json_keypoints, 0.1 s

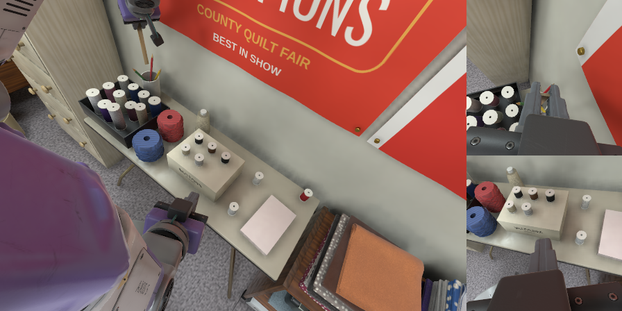R 351 107 210, 32 74 -60, 92 -39 0, 0. L 209 657 297, -23 68 -70, 94 33 2, 13. Camera 345 -87 667, 20 55 -81, 98 -14 15
{"right": {"points": [313.4, 18.5, 281.8, 342.1, 110.7, 209.8, 360.5, 102.8, 209.9]}, "left": {"points": [236.4, 575.3, 380.5, 224.9, 662.6, 297.3, 193.7, 651.6, 296.6]}}

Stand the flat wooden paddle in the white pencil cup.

{"right": {"points": [313.5, 18.5, 281.8, 323.7, 118.4, 209.7, 378.9, 94.9, 209.9]}, "left": {"points": [236.1, 574.6, 363.4, 224.3, 660.9, 279.7, 197.1, 652.1, 279.3]}}
